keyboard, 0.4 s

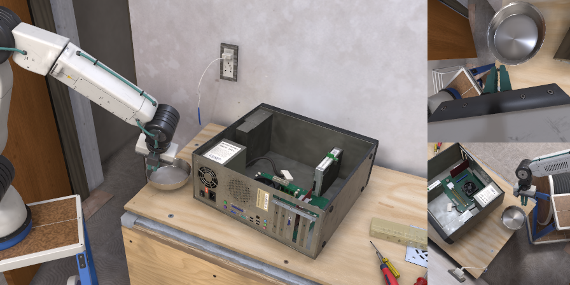R -180 733 1004, -22 89 40, 95 28 -10, 7. Camera 1725, 0 54 84, 100 0 0

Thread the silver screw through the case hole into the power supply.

> d18 r14 s47 i23 e5 l3 x7
